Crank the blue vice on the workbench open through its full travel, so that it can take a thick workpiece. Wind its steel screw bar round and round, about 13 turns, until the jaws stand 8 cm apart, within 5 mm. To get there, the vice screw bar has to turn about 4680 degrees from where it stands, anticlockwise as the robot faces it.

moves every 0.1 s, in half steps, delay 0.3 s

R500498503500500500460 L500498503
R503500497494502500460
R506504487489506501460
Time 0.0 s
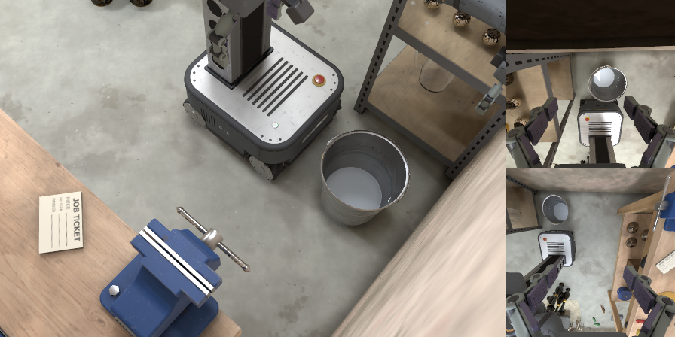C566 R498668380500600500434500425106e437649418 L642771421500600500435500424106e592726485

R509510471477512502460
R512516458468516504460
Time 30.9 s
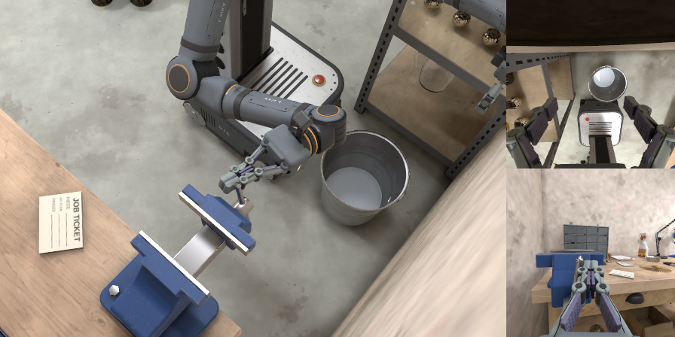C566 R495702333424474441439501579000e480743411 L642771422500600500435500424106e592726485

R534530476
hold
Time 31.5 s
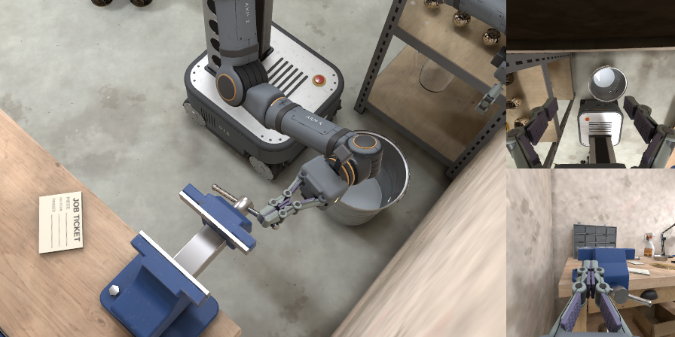C566 R508707322424474440438500579000e495744411 L642771421500600500435500424106e592726485

hold
hold
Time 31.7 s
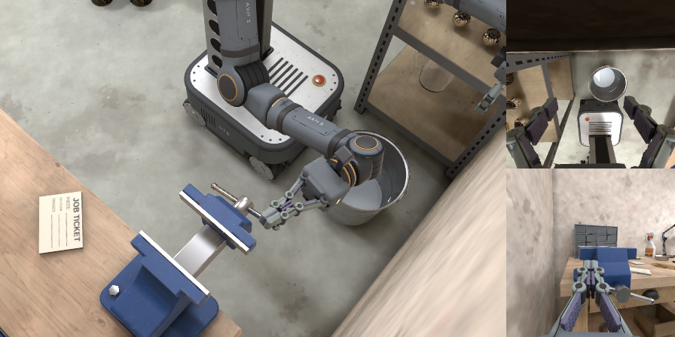C566 R508707322425474440438500578000e495744412 L642771422500600500435500424106e592726485

hold
R496498505
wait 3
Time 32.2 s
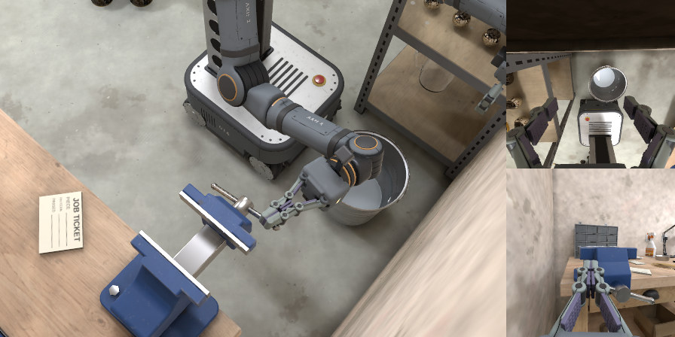C566 R508707322425474440438500578000e495744412 L642771422500600500435500424106e592726485

hold
R504490517
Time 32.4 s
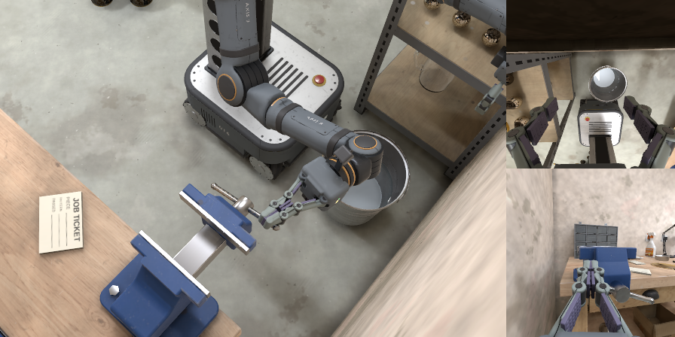C566 R508707322424474440438500578000e495744412 L642771421500600500435500424106e592726485

R512486532
R527484552
R542484565500500500540
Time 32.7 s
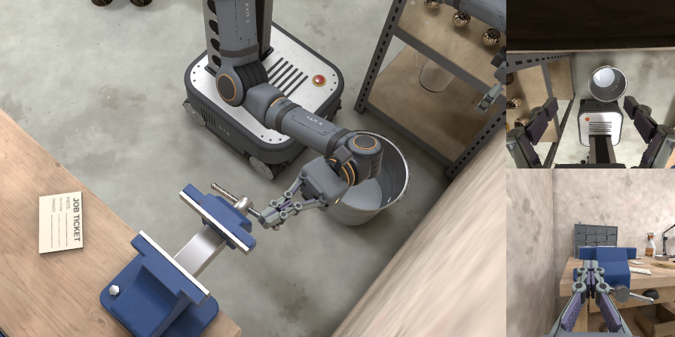C566 R508707323424474440438500578000e495744412 L642771421500600500435500424106e592726485

R552490571500500500540
R554494570500500500540
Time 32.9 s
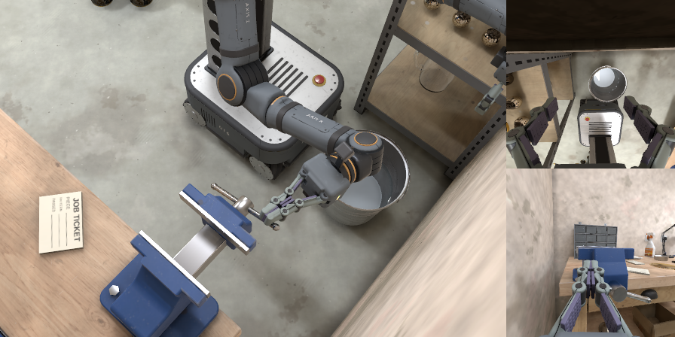C566 R509706326424474440438500578000e496745413 L642771421500600501435500424106e592726485

R550496564500500500540
R544496556500500500540
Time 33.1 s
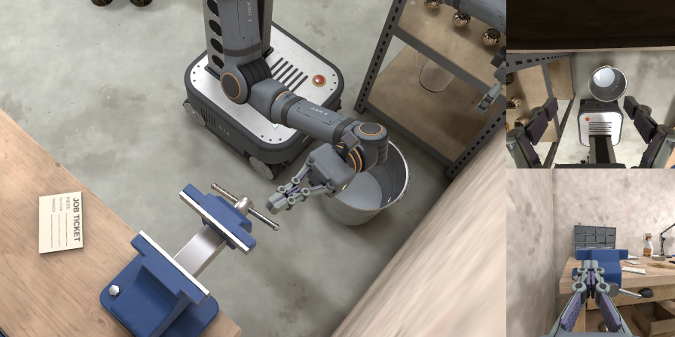C566 R513705331425474440437500578004e499747416 L642771422500600501435500424106e592726485

R535496546499500502540
R528498535499502502540
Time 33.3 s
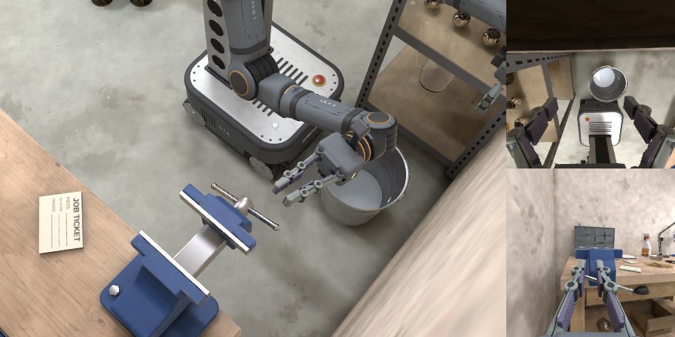C566 R517705336425475439437500578029e503748420 L642771421500600501435500424106e592726485

R519498524499502502540
R513498516500500500534
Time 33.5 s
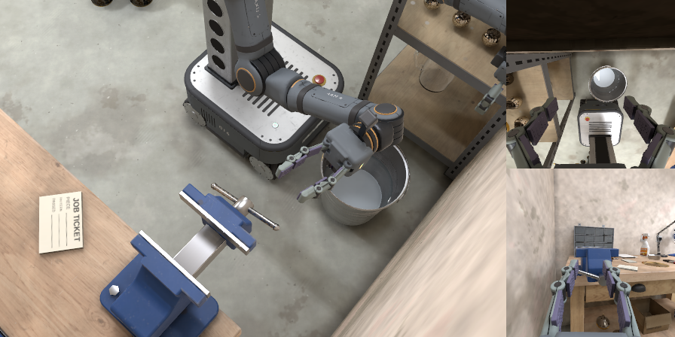C566 R520705339425475439437500578057e506750424 L642771421500600501435500424106e592726485

R507498511500500500500
hold
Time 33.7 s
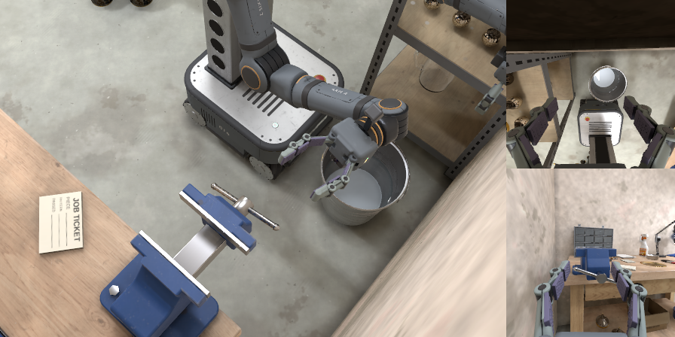C566 R522705341425474440438500578085e508750425 L642771421500600500435500424106e592726485

hold
hold
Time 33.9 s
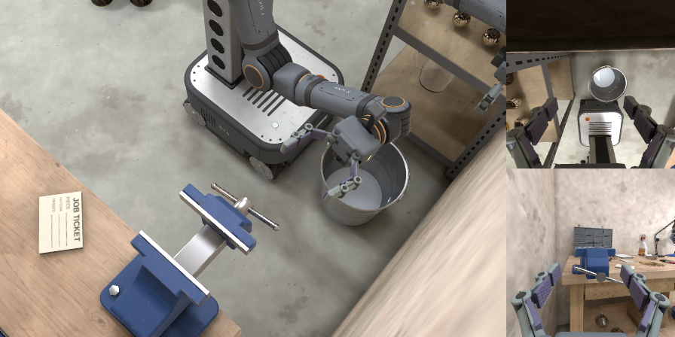C566 R523705342425474440438500578106e509750426 L642771421500600500435500424106e592726485

hold
hold
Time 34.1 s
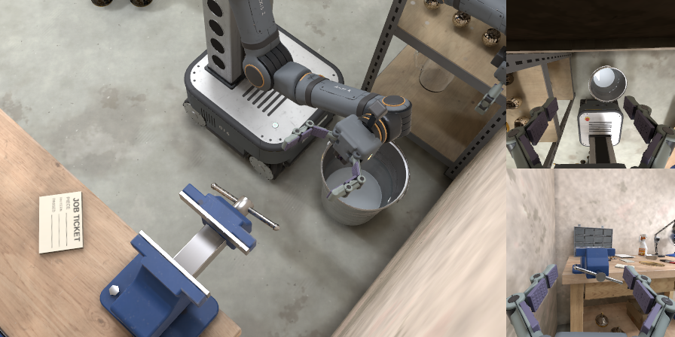C566 R523705342425474440438500578105e509750426 L642771421500600500435500424106e592726485

hold
R502496501
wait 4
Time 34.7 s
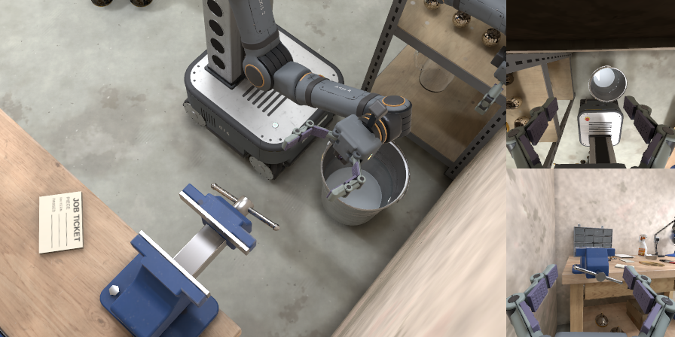C566 R523705342425474440438500578105e509750426 L642771422500600500435500424106e592726485

hold
hold
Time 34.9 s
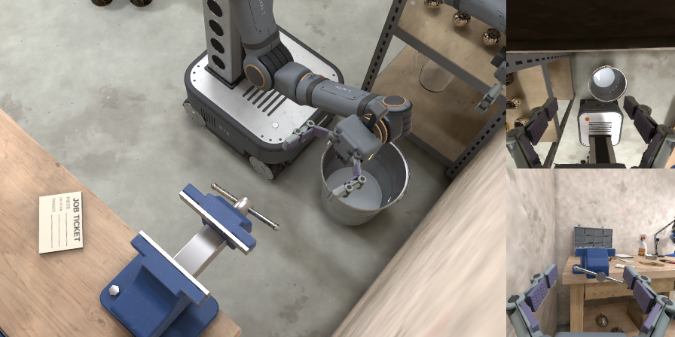C566 R524705342425474440438500578105e509750426 L642771421500600500435500424106e592726485

hold
hold
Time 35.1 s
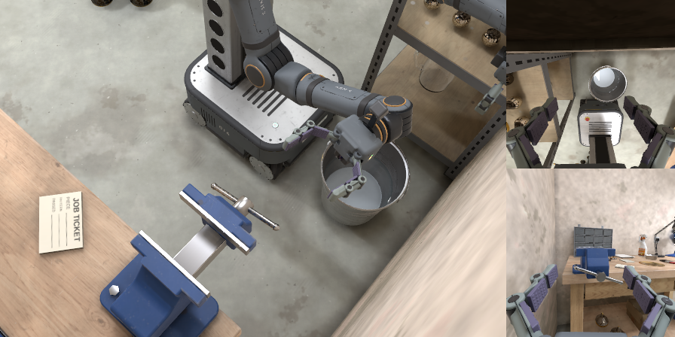C566 R524705342425474440438500578105e509750426 L642771421500600500435500424106e592726485

hold
hold
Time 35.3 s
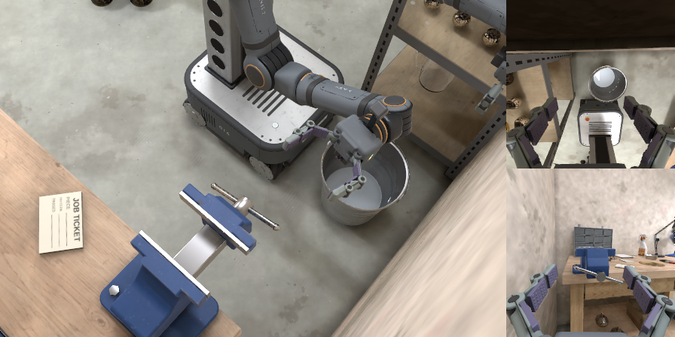C566 R524705342425474440438500578105e509750426 L642771421500600500435500424106e592726485

hold
hold
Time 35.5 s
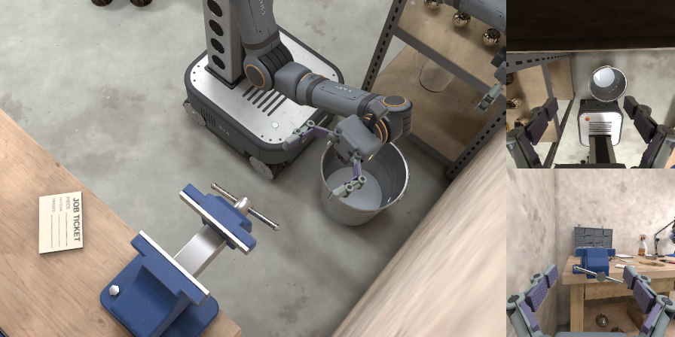C566 R524705342425474440438500578105e509750426 L642771421500600500435500424106e592726485

done
